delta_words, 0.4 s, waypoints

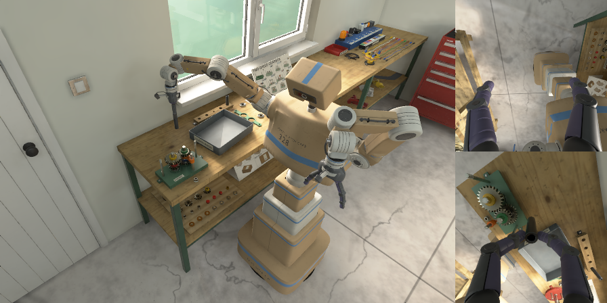R -277 865 1274, 0 100 0, -22 0 98, 17, tips 0 -16 146, 0 17 146. L 346 784 667, 0 100 0, -68 0 73, 126, tips 0 75 146, 0 -74 147. Base. Camera 1151, 0 66 75, 100 0 0

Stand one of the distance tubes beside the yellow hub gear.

R up 1 near 1 close 15t500510496i500485494 L near 1 B575546501
